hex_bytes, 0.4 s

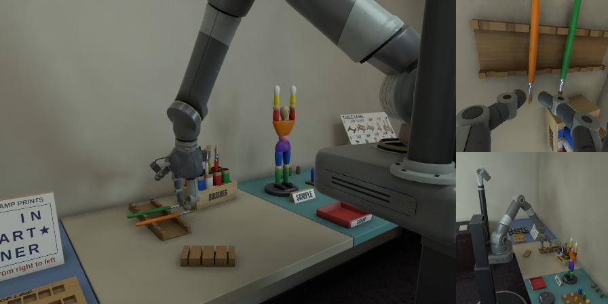R -130 328 910, -9 95 29, -55 -29 78, 17, tips 0 -21 176, 30 125 157, 0 19 178, -30 125 157. Base. Camera 403, 0 20 98, 100 0 0

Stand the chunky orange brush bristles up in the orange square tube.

8047F79CC800800800E28800800800800800800800800800800800800800800800
